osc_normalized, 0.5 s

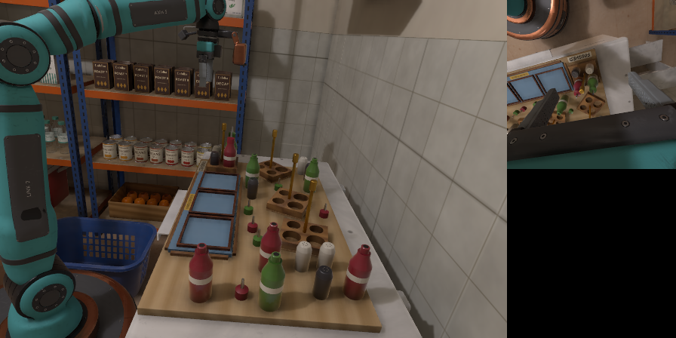R 420 433 306, 0 0 -100, 0 100 0, 110. Camera 603 -657 472, 0 92 -39, 99 4 9

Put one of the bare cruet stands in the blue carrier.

[0.717, -0.180, -0.032, 0.000, -0.006, 0.000, -0.17]
